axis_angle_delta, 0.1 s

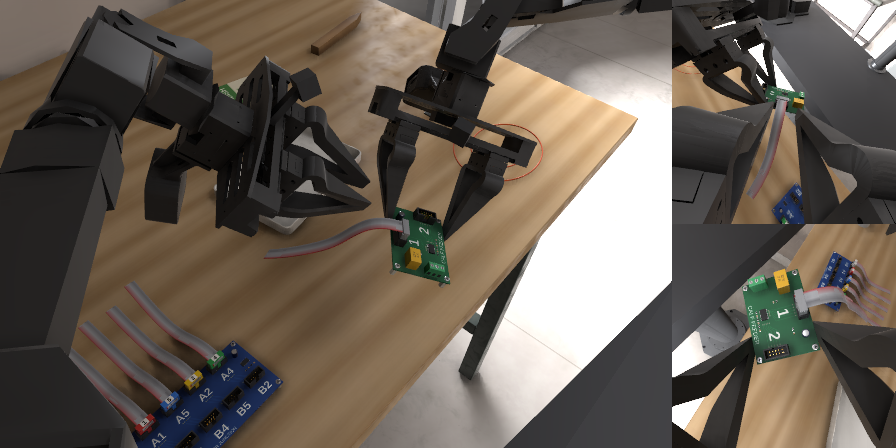R 351 15 137, -25 60 -76, 63 70 35, 54. L 371 83 201, -49 -63 -60, -77 63 -3, 22. Camera 136 309 530, 49 -44 -75, -64 -77 3

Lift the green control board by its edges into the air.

right rotation: 0.54 -0.09 -0.84 0.1; gripper: 4.4
left position: 0.0 -0.1 -0.1; rotation: -0.48 -0.74 0.46 0.2
